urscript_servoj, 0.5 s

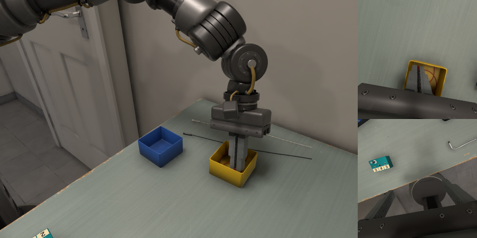R joints 134 -14 -128 97 -35 36 -155, 454 56 129, 0 0 -100, 0 -100 0, 110. L joints -64 134 22 63 -27 43 47, 626 552 45, 24 -25 -94, -96 -23 -19, 4. Torso joints 596. Camera 860 213 431, -65 52 -56, 64 77 -4
servoj([2.3321, -0.2507, -2.2382, 1.6980, -0.6093, 0.6297, -2.7034]) # right
rq_move(0) # right
servoj([-1.1102, 2.3307, 0.3804, 1.1018, -0.4690, 0.7536, 0.8123]) # left
rq_move(246) # left
set_torso([0.596])

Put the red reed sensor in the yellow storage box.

servoj([2.3331, -0.2521, -2.2370, 1.6982, -0.6100, 0.6302, -2.7019]) # right
servoj([-1.1391, 2.4122, 0.3419, 1.1319, -0.5259, 0.6338, 0.8524]) # left
rq_move(255) # left
